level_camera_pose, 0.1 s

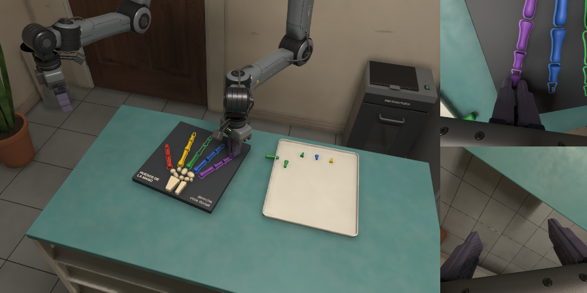R -494 706 897, 0 100 0, 46 0 -89, 94. L 49 844 807, 0 100 0, -64 0 77, 8. Base. Camera 892, 0 72 70, 100 0 0
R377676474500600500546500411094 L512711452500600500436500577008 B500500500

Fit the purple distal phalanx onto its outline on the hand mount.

L512713452500600500437500577000
